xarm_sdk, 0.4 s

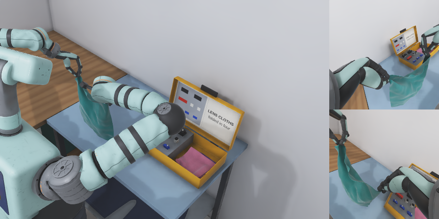R 436 39 1059, -4 36 -93, 99 16 2, 0, tips 10 47 102, 17 38 104, 2 42 105. L 439 224 1093, -6 -43 -90, -98 19 -3, 0, tips 11 -39 102, 17 -46 105, 3 -42 103. Base. Camera -219 -754 1910, 60 47 -65, 65 -75 6
right.set_servo_cartesian([436.2, 39.4, 1059.2, 179.0, -21.4, 99.6])
right.set_gripper_position(0)
right.move_thumb(9.7, 46.9, 101.9)
right.move_index(16.9, 37.8, 103.6)
right.move_middle(1.5, 42.5, 105.1)
left.set_servo_cartesian([439.3, 223.8, 1093.3, -178.3, -25.7, -101.8])
left.set_gripper_position(0)
left.move_thumb(11.3, -38.7, 101.9)
left.move_index(17.0, -46.2, 104.9)
left.move_middle(3.3, -41.9, 102.9)
base.move(0.0, 0.0, 0.0)

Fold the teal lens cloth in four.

right.set_servo_cartesian([435.4, 37.2, 1068.5, 179.9, -16.5, 92.8])
right.move_thumb(15.5, 62.6, 94.0)
right.move_index(16.6, 28.2, 99.4)
right.move_middle(4.1, 35.3, 101.7)
left.set_servo_cartesian([439.9, 236.4, 1078.2, -179.1, -28.9, -93.4])
left.move_thumb(14.9, -50.8, 96.4)
left.move_index(16.8, -34.4, 99.6)
left.move_middle(3.9, -40.0, 101.5)
base.move(0.0, 0.1, 0.0)
